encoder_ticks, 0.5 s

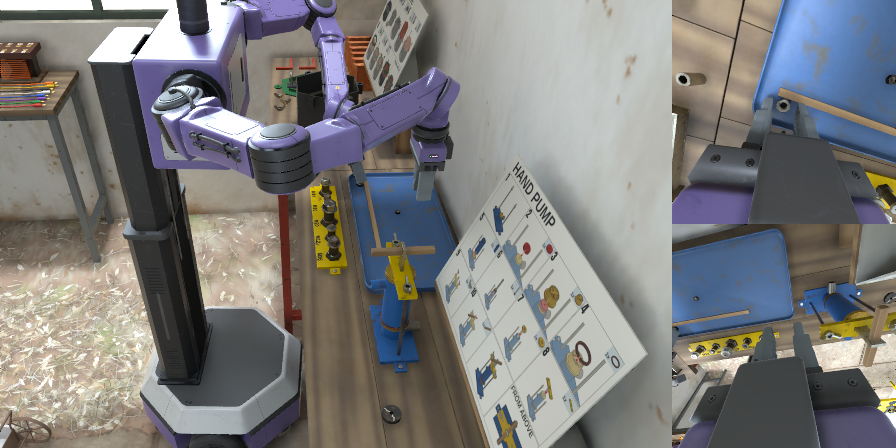R joints 105 52 80 97 -45 -111 76, 526 -242 273, 0 0 -100, 9 -100 0, 26. L joints 90 45 56 122 -108 -77 127, 421 163 42, 30 7 -95, 24 -97 0, 30. Torso joints 809. Base. Camera 339 -1198 931, 1 79 -62, 100 0 2
3245,2637,2958,3155,1536,790,2907,26,3074,2554,2684,3438,823,1173,3493,30,809,0,0,2048

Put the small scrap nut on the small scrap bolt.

3245,2637,2957,3155,1536,791,2908,26,3047,2537,2672,3411,787,1198,3493,30,809,0,0,2048
